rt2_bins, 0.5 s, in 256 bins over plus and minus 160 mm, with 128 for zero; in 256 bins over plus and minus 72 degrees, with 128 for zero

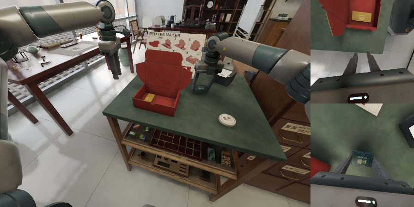R 779 -117 43, 13 3 -99, 23 -97 0, 80. L 641 333 146, -1 0 -100, -99 -13 1, 36. Base. Head 13 41. Camera 139 20 432, 74 17 -65, 22 -98 0

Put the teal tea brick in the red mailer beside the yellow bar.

0 59 124 173 128 127 124 102 128 128 128 128 128 128 183 128 128 128 128 128
